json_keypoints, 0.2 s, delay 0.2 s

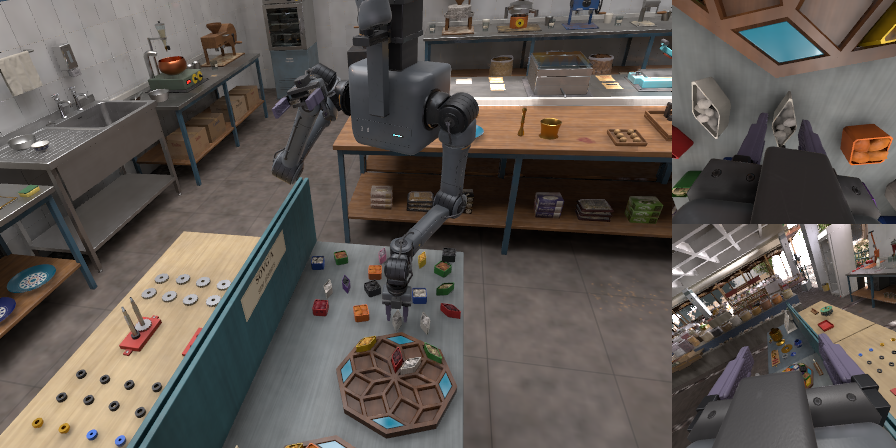R 502 -1 776, 95 30 -8, 27 -93 -26, 94. L 366 223 31, 1 0 -100, 44 -90 0, 45. Base. Camera 1296 796 1143, -63 -55 -55, -61 79 -8
{"right": {"points": [387.6, -36.9, 784.8, 486.1, 52.0, 790.5, 517.2, -53.5, 760.5]}, "left": {"points": [365.2, 222.9, 151.3, 380.5, 193.6, 31.4, 351.4, 252.2, 31.2]}, "base": [0.0, 0.0, 0.000]}

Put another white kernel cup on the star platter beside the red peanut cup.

{"right": {"points": [387.5, -36.9, 785.1, 486.0, 52.0, 790.8, 517.1, -53.5, 760.8]}, "left": {"points": [365.3, 222.9, 152.9, 376.3, 202.1, 32.9, 355.7, 243.7, 32.8]}, "base": [0.1, -0.1, 0.000]}
